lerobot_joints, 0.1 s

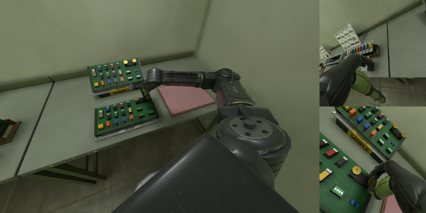R joints 64 58 -71 114 44 -76 66, 506 -253 52, -1 1 -100, 99 -15 -1, 17, tips 12 30 124, 24 62 125, 5 62 125, -10 43 56, -22 42 51. L joints 67 74 -33 116 71 -99 43, 438 380 262, -1 -1 -100, -98 -20 1, 96, tips 15 12 123, 21 -106 124, 4 -106 125, -13 -107 122, -28 -104 102. Torso joints 370. Base. Head -36 51. Camera 84 -44 522, 51 -38 -77, -59 -80 0
{"right_j1.pos": 64.1, "right_j2.pos": 57.6, "right_j3.pos": -70.9, "right_j4.pos": 113.5, "right_j5.pos": 43.5, "right_j6.pos": -75.6, "right_j7.pos": 65.7, "right_grip.pos": 17, "right_thumb_x.pos": 11.7, "right_thumb_y.pos": 30.3, "right_thumb_z.pos": 123.7, "right_index_x.pos": 23.5, "right_index_y.pos": 62.1, "right_index_z.pos": 124.9, "right_middle_x.pos": 5.1, "right_middle_y.pos": 61.7, "right_middle_z.pos": 125.1, "right_ring_x.pos": -9.8, "right_ring_y.pos": 43.5, "right_ring_z.pos": 55.7, "right_little_x.pos": -22.1, "right_little_y.pos": 42.0, "right_little_z.pos": 51.0, "left_j1.pos": 67.3, "left_j2.pos": 73.6, "left_j3.pos": -33.4, "left_j4.pos": 115.6, "left_j5.pos": 71.2, "left_j6.pos": -98.6, "left_j7.pos": 42.6, "left_grip.pos": 100, "left_thumb_x.pos": 15.0, "left_thumb_y.pos": 12.0, "left_thumb_z.pos": 123.1, "left_index_x.pos": 21.1, "left_index_y.pos": -105.6, "left_index_z.pos": 124.2, "left_middle_x.pos": 4.0, "left_middle_y.pos": -106.2, "left_middle_z.pos": 125.3, "left_ring_x.pos": -12.5, "left_ring_y.pos": -106.9, "left_ring_z.pos": 121.5, "left_little_x.pos": -28.1, "left_little_y.pos": -104.4, "left_little_z.pos": 102.2, "t1.pos": 370.5, "forward.pos": 0.0, "left.pos": 0.0, "turn_left.pos": 0.0, "pan.pos": -36.5, "tilt.pos": 50.7}

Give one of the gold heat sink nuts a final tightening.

{"right_j1.pos": 64.1, "right_j2.pos": 53.0, "right_j3.pos": -70.3, "right_j4.pos": 112.6, "right_j5.pos": 40.1, "right_j6.pos": -87.5, "right_j7.pos": 78.8, "right_grip.pos": 0, "right_thumb_x.pos": 19.5, "right_thumb_y.pos": 58.3, "right_thumb_z.pos": 112.7, "right_index_x.pos": 21.4, "right_index_y.pos": 47.8, "right_index_z.pos": 119.8, "right_middle_x.pos": 4.9, "right_middle_y.pos": 46.0, "right_middle_z.pos": 118.2, "right_ring_x.pos": -9.9, "right_ring_y.pos": 43.0, "right_ring_z.pos": 55.8, "right_little_x.pos": -21.5, "right_little_y.pos": 41.1, "right_little_z.pos": 51.7, "left_j1.pos": 67.2, "left_j2.pos": 73.6, "left_j3.pos": -33.4, "left_j4.pos": 115.6, "left_j5.pos": 71.2, "left_j6.pos": -98.6, "left_j7.pos": 42.5, "left_grip.pos": 100, "left_thumb_x.pos": 15.0, "left_thumb_y.pos": 12.0, "left_thumb_z.pos": 123.1, "left_index_x.pos": 21.1, "left_index_y.pos": -105.6, "left_index_z.pos": 124.2, "left_middle_x.pos": 4.0, "left_middle_y.pos": -106.2, "left_middle_z.pos": 125.3, "left_ring_x.pos": -12.6, "left_ring_y.pos": -106.9, "left_ring_z.pos": 121.5, "left_little_x.pos": -28.2, "left_little_y.pos": -104.4, "left_little_z.pos": 102.2, "t1.pos": 370.5, "forward.pos": 0.1, "left.pos": 0.0, "turn_left.pos": 0.0, "pan.pos": -36.5, "tilt.pos": 50.7}
